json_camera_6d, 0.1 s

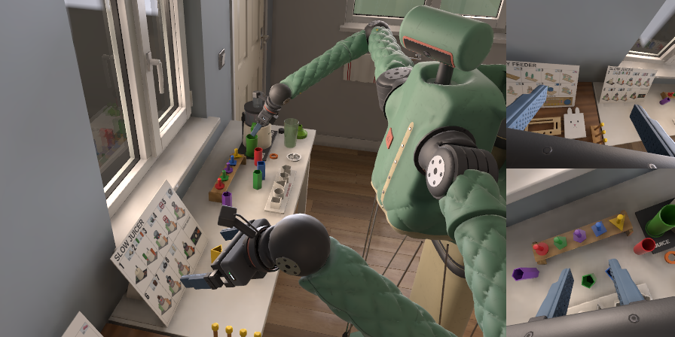R 14 -164 1990, -46 63 63, 36 -51 78, 48. L -76 153 811, -68 21 70, 51 -55 66, 110. Base. Camera 1230, 1 -84 -55
{"right": {"position": [0.014, -0.164, 1.990], "rotation": [-0.815, -0.579, -0.007, 0.358, -0.513, 0.780], "gripper": 0.048}, "left": {"position": [-0.076, 0.153, 0.811], "rotation": [-0.526, -0.807, -0.268, 0.506, -0.550, 0.665], "gripper": 0.110}, "base": [0.000, 0.000, 0.000]}

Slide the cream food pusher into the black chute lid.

{"right": {"position": [0.012, -0.121, 1.948], "rotation": [-0.844, -0.529, -0.083, 0.254, -0.532, 0.808], "gripper": 0.048}, "left": {"position": [-0.076, 0.153, 0.811], "rotation": [-0.526, -0.808, -0.266, 0.506, -0.549, 0.666], "gripper": 0.110}, "base": [0.000, 0.000, 0.000]}
